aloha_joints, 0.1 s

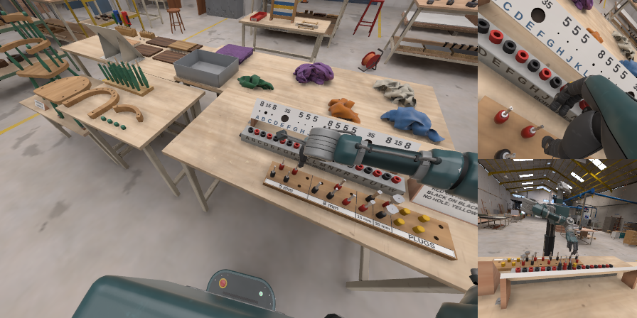R joints 91 47 -107 115 44 -73 93, 548 -135 115, 1 -1 -100, 97 -23 1, 37, tips 15 21 124, 23 73 125, 6 73 125, -10 40 66, -21 39 59. Torso joints 739. Base. Camera 127 13 613, 59 13 -79, 22 -98 0
[1.585, 0.818, -1.871, 2.000, 0.766, -1.281, 1.627, 0.39, 0.015, 0.021, 0.124, 0.023, 0.073, 0.125, 0.006, 0.073, 0.125, -0.010, 0.040, 0.066, -0.021, 0.039, 0.059, 0.739, 0.000, 0.000, 0.000]

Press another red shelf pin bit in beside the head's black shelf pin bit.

[1.574, 0.810, -1.870, 2.001, 0.768, -1.279, 1.631, 0.39, 0.015, 0.021, 0.124, 0.024, 0.073, 0.125, 0.006, 0.073, 0.125, -0.010, 0.040, 0.066, -0.021, 0.039, 0.059, 0.739, 0.000, 0.000, 0.000]
